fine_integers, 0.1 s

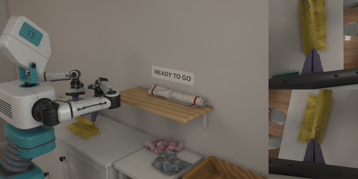R 460 3 143, -15 23 -96, 99 6 -14, 2. L 462 208 142, -14 -8 -99, -99 -5 14, 2. Base. Camera -529 -1360 839, 68 68 -29, 71 -71 -1
46005,261,14325,-19836,-20708,-949,154,46168,20773,14221,21686,-20556,-644,209,0,0,0

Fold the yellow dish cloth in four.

43499,162,12987,-19544,-19924,209,0,43863,20735,12922,21051,-20008,-1819,330,-7,4,-2
